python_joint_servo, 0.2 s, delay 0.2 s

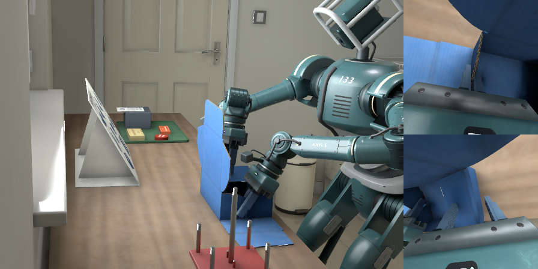R joints 67 14 -65 95 -119 97 -102, 476 16 879, 18 17 -97, -12 -97 -20, 62. L joints 77 55 -92 113 50 -64 61, 516 214 825, 52 -6 -85, -12 -99 0, 3. Torso joints 321. Base. Camera 1116 1450 1376, -35 -90 -25, -94 35 4
right.servo_j([1.168, 0.241, -1.129, 1.658, -2.076, 1.694, -1.774])
right.gripper.move(0.062)
left.servo_j([1.337, 0.953, -1.599, 1.967, 0.880, -1.117, 1.059])
left.gripper.move(0.003)
torso.move(0.321)
base.move(0.000, 0.000, 0.000)

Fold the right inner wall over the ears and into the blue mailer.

right.servo_j([1.243, 0.124, -1.369, 1.524, -2.174, 1.774, -1.724])
right.gripper.move(0.043)
left.servo_j([1.333, 0.950, -1.603, 1.970, 0.869, -1.120, 1.067])
left.gripper.move(0.000)
torso.move(0.320)
